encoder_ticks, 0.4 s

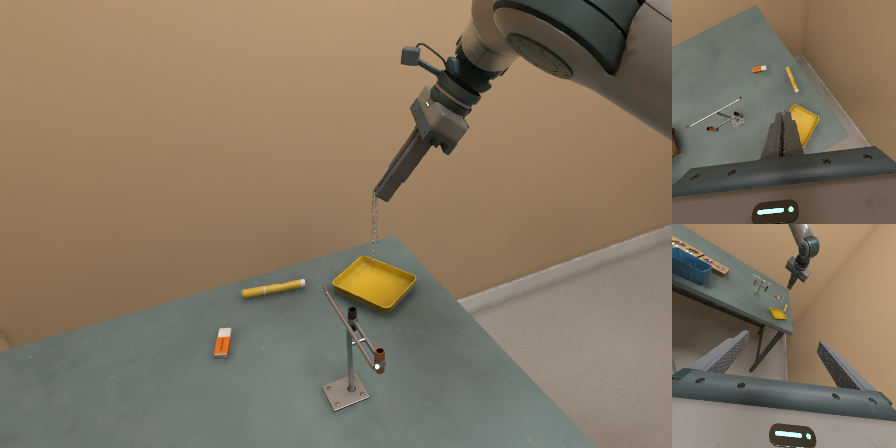R joints 57 29 -23 110 -82 78 -44, 593 -40 1176, 11 92 -37, 92 5 40, 128. L joints -37 133 23 98 -91 76 111, 612 578 1086, 12 53 -84, 97 -24 -1, 3. Torso joints 682. Camera -60 816 1493, 81 -19 -55, -25 -97 -5
2698,2374,1782,3299,1109,2938,1547,128,1632,3563,2311,3167,1014,2915,3311,3,682

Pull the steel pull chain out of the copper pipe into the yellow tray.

2698,2374,1782,3300,1110,2937,1548,128,1572,3587,2325,3133,998,2867,3302,0,682
